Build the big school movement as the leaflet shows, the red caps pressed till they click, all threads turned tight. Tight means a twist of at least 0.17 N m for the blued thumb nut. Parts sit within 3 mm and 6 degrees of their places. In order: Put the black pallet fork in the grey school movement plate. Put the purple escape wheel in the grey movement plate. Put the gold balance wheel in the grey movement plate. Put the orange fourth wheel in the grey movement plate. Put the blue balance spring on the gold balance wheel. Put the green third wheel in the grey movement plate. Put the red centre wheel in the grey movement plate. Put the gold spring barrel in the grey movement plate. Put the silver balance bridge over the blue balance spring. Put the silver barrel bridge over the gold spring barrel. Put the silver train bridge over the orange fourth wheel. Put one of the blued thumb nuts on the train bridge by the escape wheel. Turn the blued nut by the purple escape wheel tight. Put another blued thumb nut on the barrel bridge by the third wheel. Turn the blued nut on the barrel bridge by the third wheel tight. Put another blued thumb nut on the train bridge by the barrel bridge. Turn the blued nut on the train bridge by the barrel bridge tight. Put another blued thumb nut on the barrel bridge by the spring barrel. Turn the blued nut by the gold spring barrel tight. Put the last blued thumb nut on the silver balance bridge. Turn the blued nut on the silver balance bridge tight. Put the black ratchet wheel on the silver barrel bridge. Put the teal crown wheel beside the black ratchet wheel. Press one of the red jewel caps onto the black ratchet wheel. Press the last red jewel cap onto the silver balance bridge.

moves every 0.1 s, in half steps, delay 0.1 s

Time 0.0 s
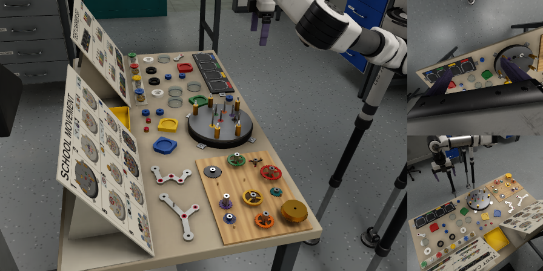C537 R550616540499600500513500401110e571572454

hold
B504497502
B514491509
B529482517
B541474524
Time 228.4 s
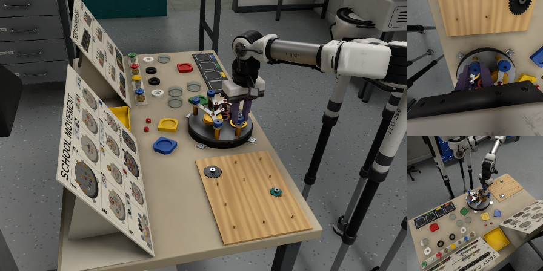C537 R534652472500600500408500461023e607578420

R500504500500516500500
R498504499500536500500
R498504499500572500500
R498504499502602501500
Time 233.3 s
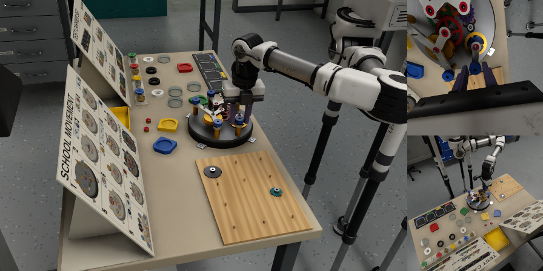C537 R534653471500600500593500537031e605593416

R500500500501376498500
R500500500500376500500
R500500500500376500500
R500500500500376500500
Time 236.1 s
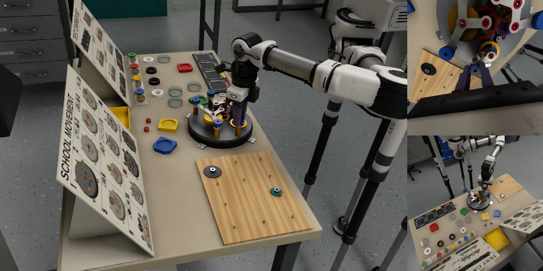C537 R534654472500600499567500574022e604596416

R501500496502626501500
R501500496502626501500
R500500497502624501500
R500500497500624500500
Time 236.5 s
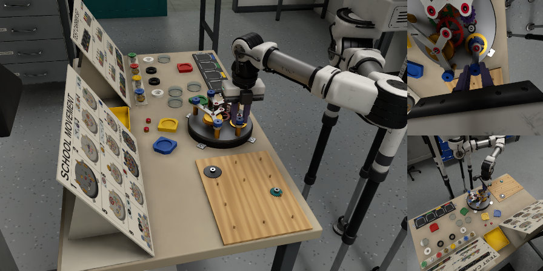C537 R534654472500600500600500507022e604600416

R498500496500626500500e498530496
R498500496502626501500
R498500496502626501500
R497500498500624503500
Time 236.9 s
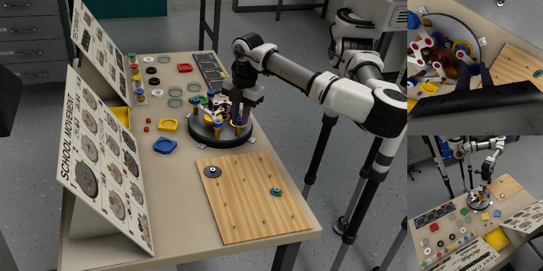C537 R534654472501600500570500429022e604605415

R497500498500626503500
R497500498500618503500
R497500498502578501500
R496500499502532501500
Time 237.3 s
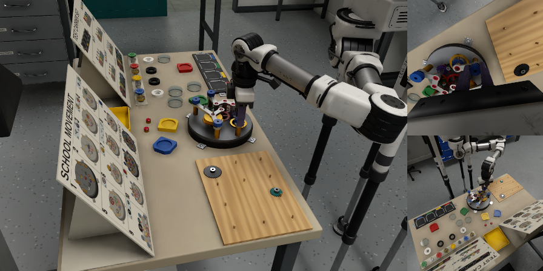C537 R534654472501600499485499401022e603609415

hold
hold
R496500499502500501510
R496500499502500501509
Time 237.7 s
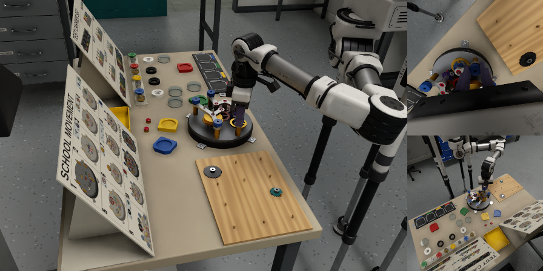C537 R534654472501600499479500402022e603609415

hold
hold
R500500500502498501500
hold
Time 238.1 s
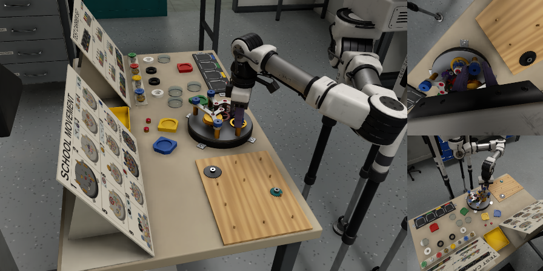C537 R534654471500600500478500402031e603609415

R500500500500492500500
R499500502500452500500
R500500500500408500500
R500500500500382500500
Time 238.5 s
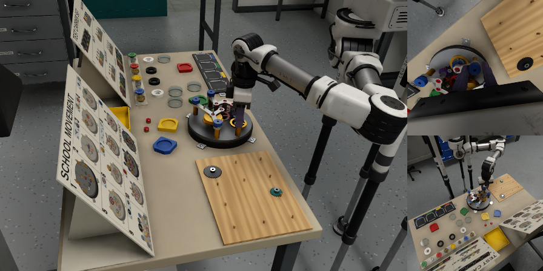C537 R534654472500600500509500400031e603608415

R500500500498376499500
R500500500498374499500e500488500
R500500500500374500500
R500500500500376500500
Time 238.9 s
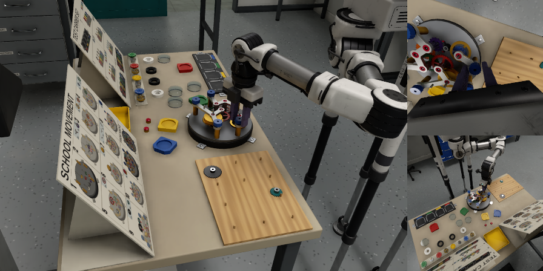C537 R534654472500600500581500442031e604605415

R500500500501376498500
R500500500501376498500
R501500498500376500500
R501500498498376499500
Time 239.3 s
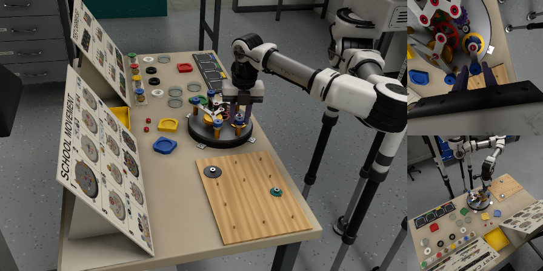C537 R534654472500600500599500512031e604601415

R500500500500376500500
R500500500500374500500
R500500500500374500500
R500498500498376499500
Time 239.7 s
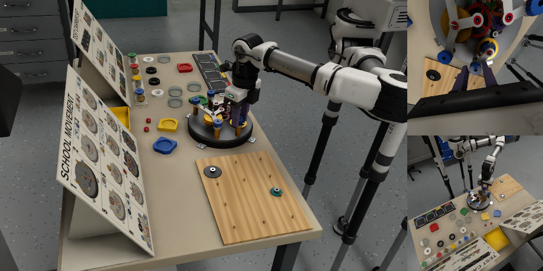C537 R534654471500600500546500589031e605594416

R500498500498376499500
R500500500500376500500e504476505
R500500500500376500500
R500500500500376500500
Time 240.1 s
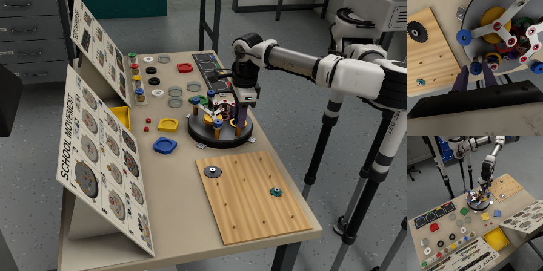C537 R534654471500600500474500596031e606589417

R500500500500374500500
R500500500501374498500
R500500500501384498469
R498500499498424499500
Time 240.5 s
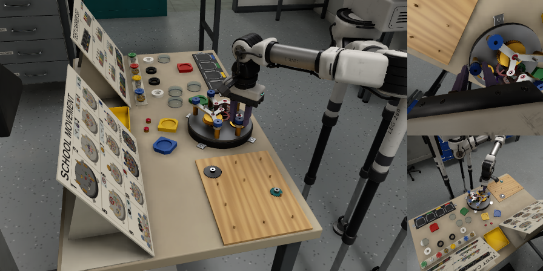C537 R534654471500600500410500543031e606583419

R500500500500468500500
R500500500500494500500
hold
hold
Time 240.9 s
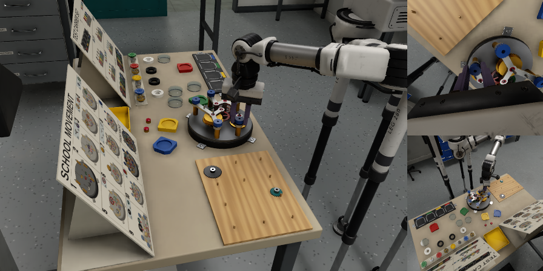C537 R534654471500600500402500521023e606579420

R500500500500508500500
R500500500500548500500e499522492
R500500500500592500500
R500500500500620500500
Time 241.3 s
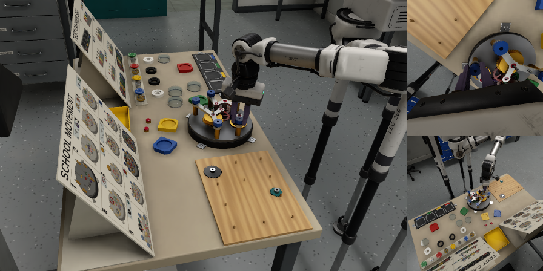C537 R534654471500600500408500540022e606581420

R500500500502626501500
R500500500502626501500
R503500500502626501500
R503500500502626501500
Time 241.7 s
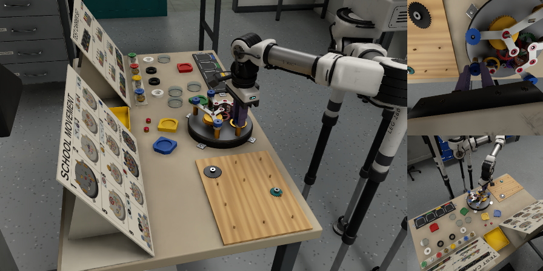C537 R533654472500600500481501598022e605589417

R501500498502626501500
R501500498502624501500
R501500498502624501500e499538494
R502500497502626501500
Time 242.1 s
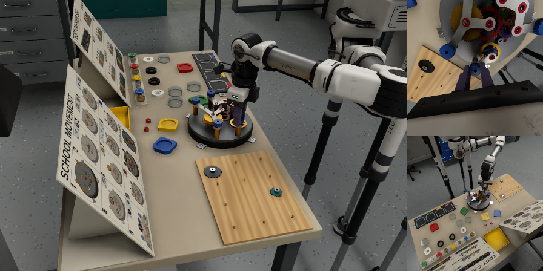C537 R533654472500600499553501585022e605593416

R502500497502626501500
R501500496502626501500
R501500496500624500500
R501500496500624500500
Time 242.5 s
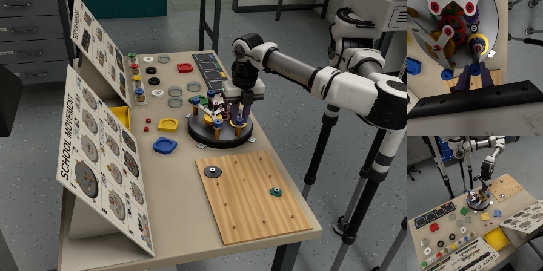C537 R534654472500600500599500514022e604600416

R498500496500626500500
R498500496502626501500
R498500496502626501500
R498500496502624501500
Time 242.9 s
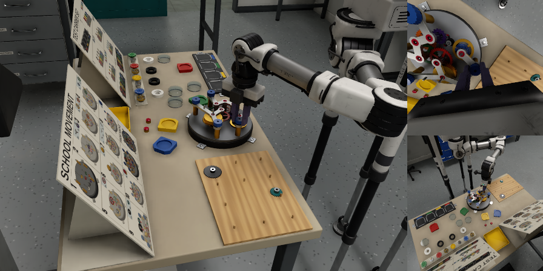C537 R534654472500600500575500434022e604604415

R498500496500624503500
R497500498500624503500
R497500498500618503500
R496500499500578503500
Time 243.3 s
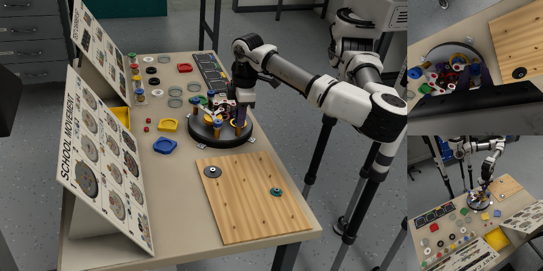C537 R534654472501600500500500400022e603607415

R496500499502534501500
hold
hold
R496500499502498501510
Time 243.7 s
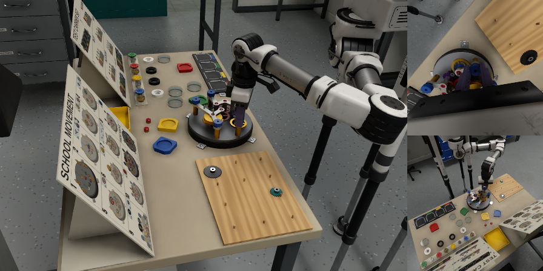C537 R534654472501600499475500403022e603609415

R496500499502498501509
hold
hold
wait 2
R502500501502492501500e502508501
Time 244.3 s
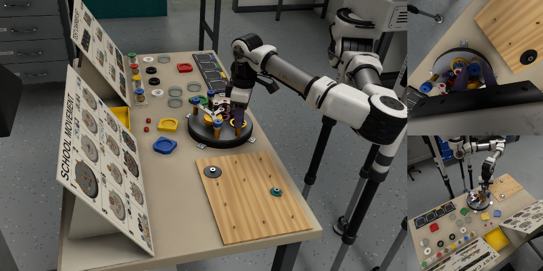C537 R534654471500600500476500403031e603609415

R500500500500452500500e501502498
R500500500500408500500
R500500500498382499500
R502500501498376499500
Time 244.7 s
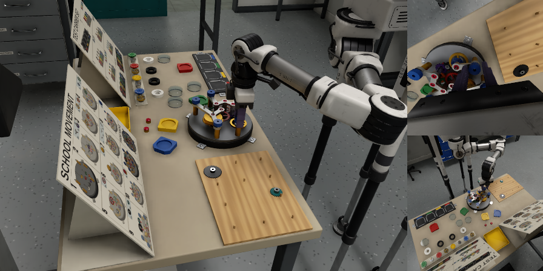C537 R534654471500600500516500401031e603609415

R500500500498376499500
R500500500500376500500
R501500498500374500500
R500500500500374500500
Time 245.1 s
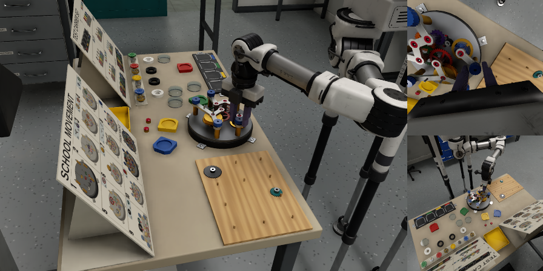C537 R534654472500600500585500447031e604604415

R500500500500376500500e504482501
R500500500500376500500
R500500500501376498500
R500498500501376498500
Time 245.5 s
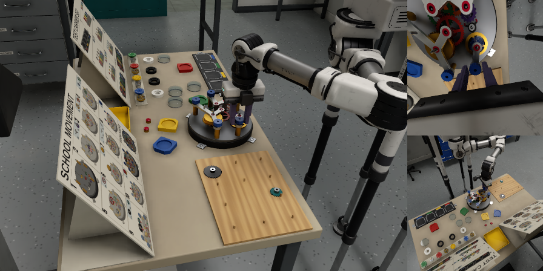C537 R534654472500600500595500530031e605600416

R500500500500376500500
R501500498498374499500e502476504
R500500500498374499500
R500500500500376500500
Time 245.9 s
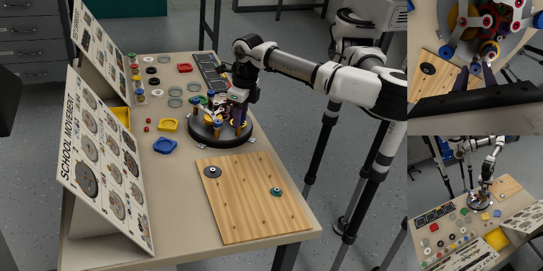C537 R534654471500600500540500592031e605595416

R500500500500376500500
R500500500500376500500
R500500500500376497500
R500500500500376497500e500472507
